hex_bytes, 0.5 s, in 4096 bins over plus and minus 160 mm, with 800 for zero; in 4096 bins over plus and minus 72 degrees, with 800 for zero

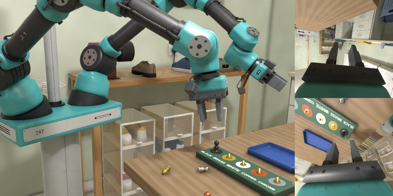R 174 217 750, 16 98 -7, -91 18 38, 34. L 479 177 1020, 75 54 -39, 48 -4 88, 31. Camera 335, 0 22 98, 100 0 0

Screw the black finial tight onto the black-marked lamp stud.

7FF9455C5942805801A38800800800800800800AB9
